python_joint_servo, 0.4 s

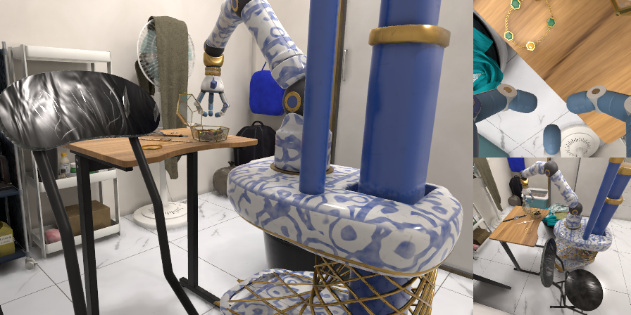R joints 3 34 -22 82 17 68 -48, 554 -146 749, 0 6 -100, 94 33 2, 32, tips 0 -25 133, 20 12 133, -21 12 133. Torso joints 273. Base. Camera -406 757 875, 66 -72 -21, -74 -68 2
arm.servo_j([0.054, 0.589, -0.391, 1.433, 0.288, 1.194, -0.834])
arm.gripper.move(0.032)
arm.move_thumb(0.000, -0.025, 0.133)
arm.move_index(0.020, 0.012, 0.133)
arm.move_middle(-0.021, 0.012, 0.133)
torso.move(0.273)
base.move(0.000, 0.000, 0.000)

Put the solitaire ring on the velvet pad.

arm.servo_j([-0.053, 0.786, -0.421, 1.114, 0.329, 1.306, -0.392])
arm.move_thumb(0.000, -0.024, 0.133)
